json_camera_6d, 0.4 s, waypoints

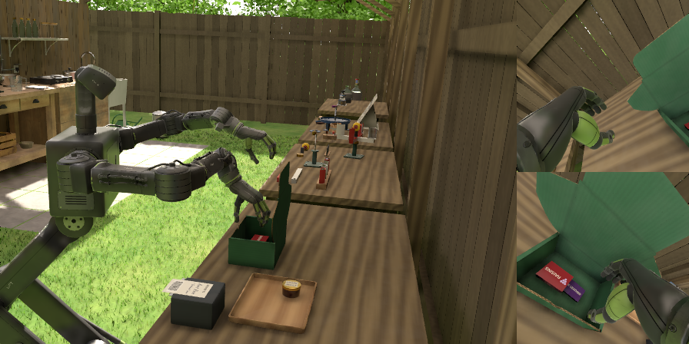R -27 156 1674, -5 97 25, 98 9 -15, 71, tips 15 4 125, 21 90 126, 4 90 125, -12 90 121, -27 91 109. L 20 -52 1912, 37 92 14, -90 31 30, 44, tips 15 -17 124, 21 -76 125, 4 -76 125, -12 -77 122, -27 -79 109. Base. Camera 1514, 5 -97 -25
{"right": {"position": [-0.027, 0.156, 1.674], "rotation": [0.172, -0.243, 0.955, 0.984, 0.090, -0.154], "gripper": 0.071, "thumb": [0.015, 0.004, 0.125], "index": [0.021, 0.090, 0.126], "middle": [0.004, 0.090, 0.125], "ring": [-0.012, 0.090, 0.121], "little": [-0.027, 0.091, 0.109]}, "left": {"position": [0.020, -0.052, 1.912], "rotation": [-0.229, 0.235, -0.945, -0.902, 0.313, 0.297], "gripper": 0.044, "thumb": [0.015, -0.017, 0.124], "index": [0.021, -0.076, 0.125], "middle": [0.004, -0.076, 0.125], "ring": [-0.012, -0.077, 0.122], "little": [-0.027, -0.079, 0.109]}, "base": [0.000, 0.000, 0.000]}

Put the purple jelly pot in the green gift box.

{"right": {"position": [-0.053, 0.196, 1.531], "rotation": [0.077, -0.249, 0.965, 0.996, 0.069, -0.062], "gripper": 0.071, "thumb": [0.015, 0.004, 0.125], "index": [0.021, 0.090, 0.126], "middle": [0.004, 0.090, 0.125], "ring": [-0.013, 0.090, 0.121], "little": [-0.027, 0.091, 0.109]}, "left": {"position": [0.020, -0.052, 1.912], "rotation": [-0.229, 0.235, -0.945, -0.903, 0.311, 0.296], "gripper": 0.044, "thumb": [0.015, -0.017, 0.124], "index": [0.021, -0.076, 0.125], "middle": [0.004, -0.076, 0.125], "ring": [-0.012, -0.077, 0.122], "little": [-0.027, -0.079, 0.109]}, "base": [0.000, 0.000, 0.000]}
